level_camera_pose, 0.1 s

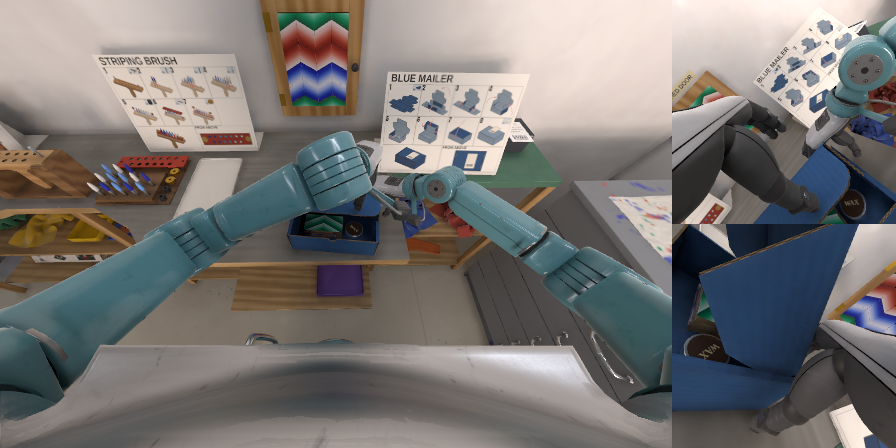R 109 525 411, -17 98 14, -77 -22 60, 80, tips 15 -1 125, 21 94 126, 4 94 125. L 61 343 318, 8 97 23, -32 24 -92, 87, tips 15 4 124, 21 -98 126, 4 -99 125. Base. Head 0 57. Camera 582, 0 84 54, 100 0 0
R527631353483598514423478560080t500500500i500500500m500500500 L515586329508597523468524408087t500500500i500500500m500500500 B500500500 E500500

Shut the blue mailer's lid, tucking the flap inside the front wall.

R527631353483597514423478560080t500499500m500501500 L515588332507598519468521407065t500487500i500511500m500512500
